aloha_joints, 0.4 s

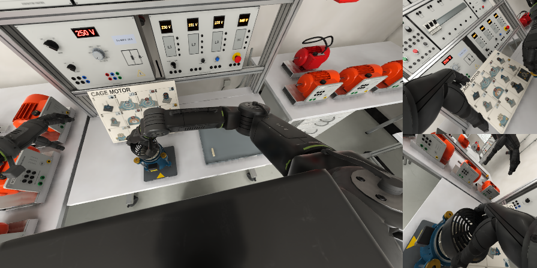R joints 59 8 -82 104 45 -65 23, 387 163 232, 4 0 -100, 35 94 2, 81, tips 12 -13 101, 17 95 100, 3 93 104, -11 90 102, -23 88 86. L joints -27 51 39 123 84 -54 -22, 430 382 337, 38 -18 -91, -82 38 -42, 81, tips 13 10 103, 18 -89 104, 3 -90 105, -11 -90 102, -24 -88 86. Torso joints 797. Base. Camera 118 -11 721, 49 -10 -87, -20 -98 0
[-0.464, 0.896, 0.685, 2.147, 1.465, -0.942, -0.382, 1.00, 0.013, 0.010, 0.103, 0.018, -0.089, 0.104, 0.003, -0.090, 0.105, -0.011, -0.090, 0.102, -0.024, -0.088, 0.086, 1.035, 0.139, -1.433, 1.812, 0.778, -1.134, 0.406, 1.00, 0.012, -0.013, 0.101, 0.017, 0.095, 0.100, 0.003, 0.093, 0.104, -0.011, 0.090, 0.102, -0.023, 0.088, 0.086, 0.797, 0.000, 0.000, 0.000]

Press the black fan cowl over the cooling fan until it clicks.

[-0.464, 0.896, 0.685, 2.147, 1.465, -0.942, -0.382, 1.00, 0.013, 0.010, 0.103, 0.018, -0.089, 0.104, 0.003, -0.089, 0.105, -0.011, -0.090, 0.102, -0.024, -0.088, 0.086, 1.023, 0.140, -1.442, 1.789, 0.792, -1.126, 0.392, 0.99, 0.010, 0.000, 0.104, 0.017, 0.090, 0.102, 0.003, 0.083, 0.105, -0.010, 0.080, 0.105, -0.023, 0.088, 0.085, 0.797, 0.000, 0.000, 0.000]
